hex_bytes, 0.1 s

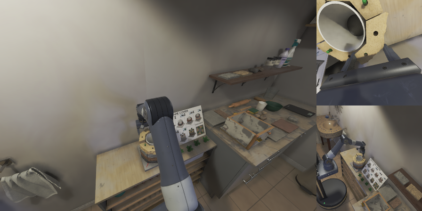R -105 628 589, 0 100 1, -94 1 -33, 78. Base. Camera 829, 0 54 84, 100 0 0

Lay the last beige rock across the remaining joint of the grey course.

800800810800800800734800800800
